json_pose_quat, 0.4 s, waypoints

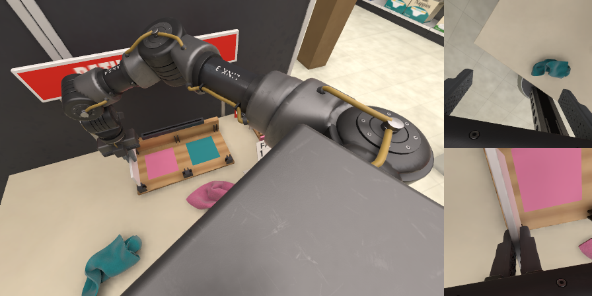R 582 -70 160, -1 0 -100, -40 -92 1, 7. L 496 394 526, 0 0 -100, 0 -100 0, 110. Base. Head -45 55. Camera 102 -50 732, 41 -41 -82, -71 -71 0
{"right": {"position": [0.582, -0.070, 0.160], "rotation": [0.002, 0.979, -0.206, -0.004], "gripper": 0.007}, "left": {"position": [0.496, 0.394, 0.526], "rotation": [0.000, -1.000, 0.000, 0.000], "gripper": 0.110}, "base": [0.000, 0.000, 0.000], "head": [-0.785, 0.960]}

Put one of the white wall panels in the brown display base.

{"right": {"position": [0.610, -0.057, 0.153], "rotation": [0.001, 0.978, -0.207, 0.002], "gripper": 0.000}, "base": [0.000, 0.000, -0.001], "head": [-0.784, 0.960]}
